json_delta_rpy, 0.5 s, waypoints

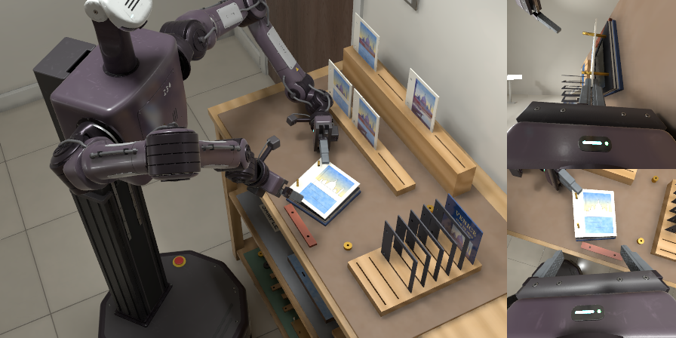R 384 102 153, 25 51 -83, 94 -31 9, 110. L 426 308 61, 44 -89 -14, -10 11 -99, 2. Base. Camera 874 -925 1498, -32 59 -74, 90 42 -6

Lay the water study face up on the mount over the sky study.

{"right": {"position": {"x": -0.1, "y": -0.1, "z": 0.1}}, "left": {"position": {"x": -0.1, "y": 0.5, "z": -1.4}, "rotation": {"roll": 0.2, "pitch": 0.7, "yaw": -0.1}, "grip": 0.28}, "base": {"forward": 0.1, "left": 0.0, "turn_left": 0.0}}
